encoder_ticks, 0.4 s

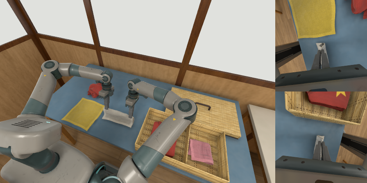R joints 107 28 -104 104 -60 86 -19, 502 -103 879, -30 0 -95, -95 0 30, 4. L joints 107 27 -104 104 120 -86 -18, 501 97 880, -30 0 -95, 95 0 -30, 4. Torso joints 552. Base. Camera 59 -334 1658, 64 26 -72, 38 -92 1
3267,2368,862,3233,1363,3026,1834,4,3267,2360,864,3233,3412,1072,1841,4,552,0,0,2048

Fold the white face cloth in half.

3210,2331,852,3098,1373,3067,1740,0,3214,2324,845,3098,3427,1037,1744,0,552,0,0,2048
